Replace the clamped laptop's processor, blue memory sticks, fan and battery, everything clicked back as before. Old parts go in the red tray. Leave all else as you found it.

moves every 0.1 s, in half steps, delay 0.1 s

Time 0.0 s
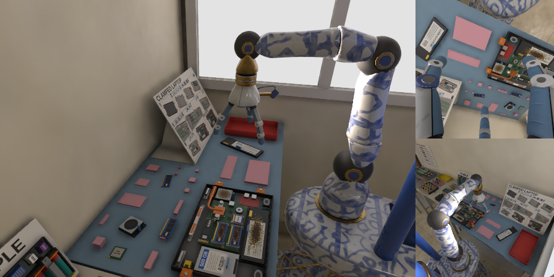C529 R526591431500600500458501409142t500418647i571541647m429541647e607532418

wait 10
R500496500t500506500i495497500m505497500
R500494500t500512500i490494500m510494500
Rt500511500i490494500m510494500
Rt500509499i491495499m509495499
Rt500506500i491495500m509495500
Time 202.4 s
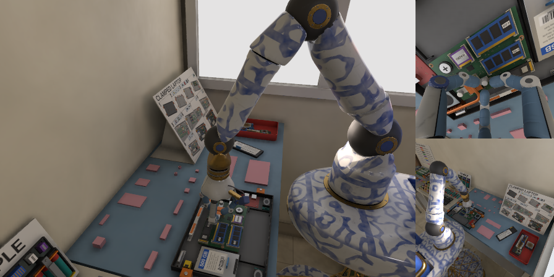C529 R506637387500600500403500475020t500482632i515509632m484509632e549505387

hold
hold
Rt500505500i496498500m504498500
hold
R500502500t500504500i496497500m504498500
Rt500504500i496497500m504498500
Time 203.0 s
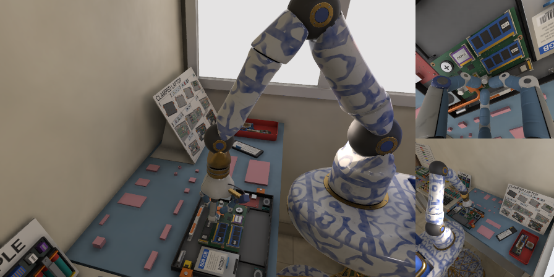C529 R506636387500600500403500475014t500485632i513508633m487508632e549505387

Rt500504500i496497500m504498500
Rt500504500i496498500m504497500
Rt500504500i495498500m504497500
Rt500504500i495498500m504497500
Rt500505500i496498500m504498500
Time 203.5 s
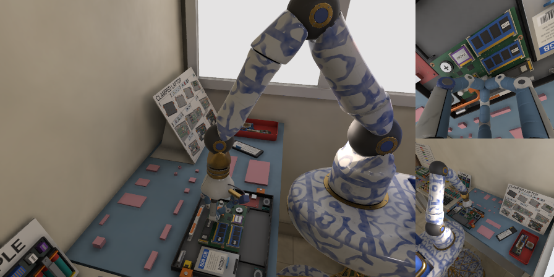C529 R506637387500600500403500475001t500491632i507504633m492504633e549505387

Rt500502499i497498498m503498498
Rt500503498i495497497m505497497
Ri495497496m505497496
hold
R500502500
R500506500
R500512500
R502516499
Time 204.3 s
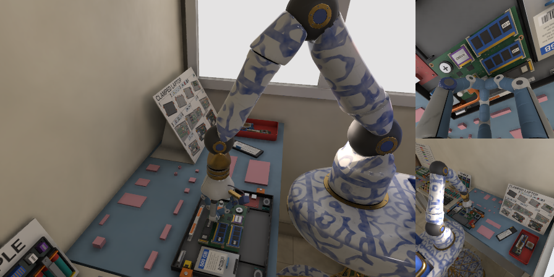C529 R506638387500600500403500475000t500493633i506504634m493504634e549505387

R502520499t500503498i495497497m505498497
R500522500
Rt500509495i487492491m514493491
Rt500516490i479488482m522489482
R503520500t500519485i475486475m526487475
Rt500518486i476486476m525487476
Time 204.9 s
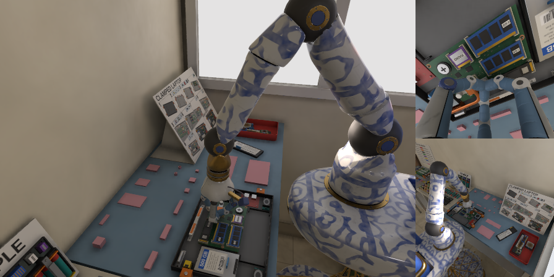C529 R506639387499600500403499475000t500494631i505504631m494503631e548506387

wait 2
R502510499t500515489i479487480m522488480
R502500499t500505495i490494491m511494491
R502492499t500492500i505502499m496502499
R500486500t500488502i511505501m491506501
R501484502
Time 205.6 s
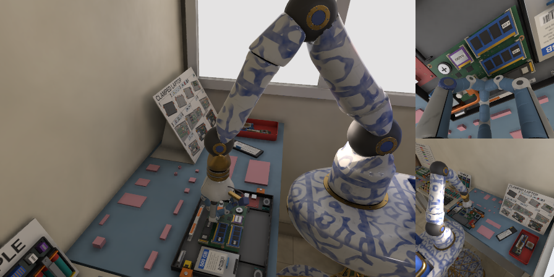C529 R506638387500600500403500475001t500490630i507504630m492504631e549505387

R500486500
R500490500
Rt500499500
Rm499500500
hold
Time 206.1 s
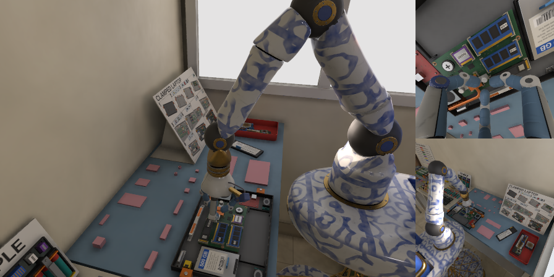C529 R506635387500600500403500475020t500482633i516509632m485509632e550504387

R501496504500498500500t500499500i500501500
R505476522500492500500
R513456547500486500500
R520454582500482500500
R528464606500480500500
R528478619500478500500
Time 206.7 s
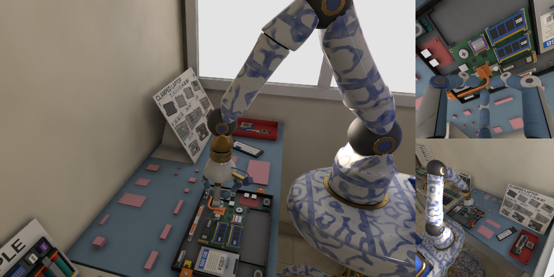C529 R509627400499600500407499464020t500481633i516509632m484509632e559498396

R531486622502480499500
R532492624502480499500
R532496624502480499500
R531498622502482499500e507508549
R529500621503482500500e505512550
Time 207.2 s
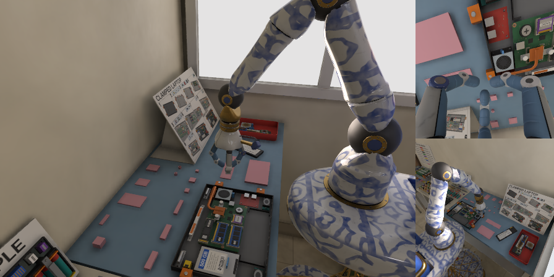C529 R518624432500600499415500448020t500481633i516509632m484509632e564499410

R530504618503482500500e506516555
R530506618501482502500e507520559
R529508614500482500500e507524559
R529512611502482499500
R527520605503480500500
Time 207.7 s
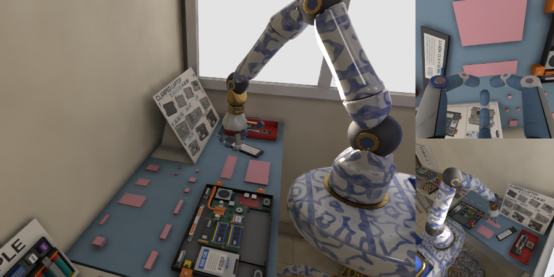C529 R525625461500600499424499435020t500481633i516509632m484509632e565503423

R523530597503480500500
R518542576503482500500
R513550554503486500500
R507534528501492502500
R502512509
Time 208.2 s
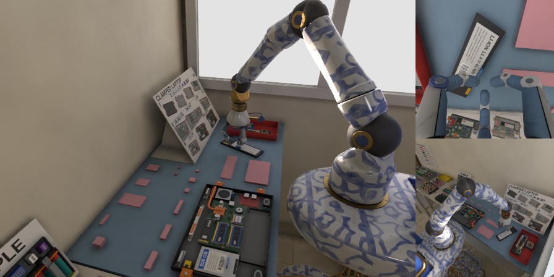C529 R531635484500600500436500423020t500481633i516509632m484509632e566515440

hold
hold
hold
hold
R503514497
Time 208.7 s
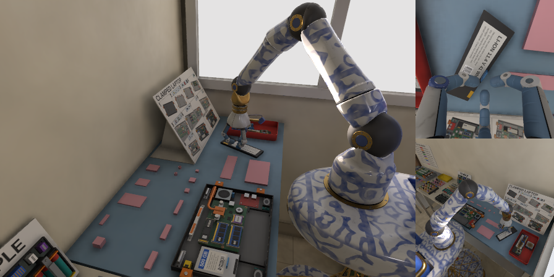C529 R531636484500600500436500423020t500481633i516509632m484509632e566514440

R506526495500500497500
R506528498
R503520497
R502512499
hold
